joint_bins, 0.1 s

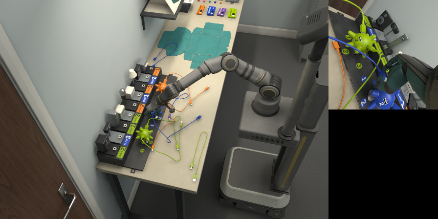R joints 3 54 40 71 -63 32 31, 642 216 105, 10 -10 -99, 91 41 5, 6, tips 15 26 90, 15 50 91, 6 38 55. Torso joints 576. Base. Camera 177 1245 1491, 23 -60 -77, -96 -28 -7

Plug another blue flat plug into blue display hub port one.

128 128 128 128 128 128 128 0 128 128 128 128 128 128 128 128 128 128 128 128 128
